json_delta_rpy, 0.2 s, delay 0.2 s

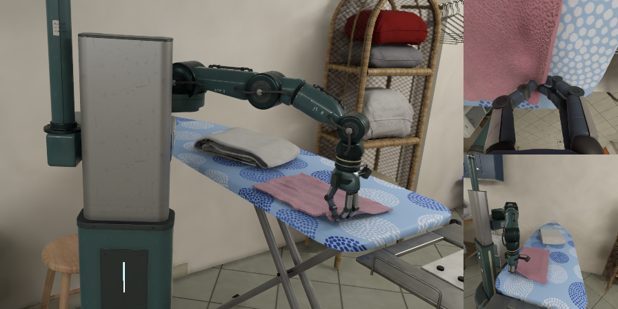R -114 -523 920, 3 2 -100, -82 -57 -3, 1, tips 0 -13 120, 10 5 120, -10 1 123. Camera -1167 -163 1385, 95 -8 -29, -6 -100 6

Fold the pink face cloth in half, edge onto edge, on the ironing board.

{"arm": {"position": {"x": 23.5, "y": 6.4, "z": 12.2}, "rotation": {"roll": -0.6, "pitch": 0.8, "yaw": -4.8}, "grip": 0.00}}
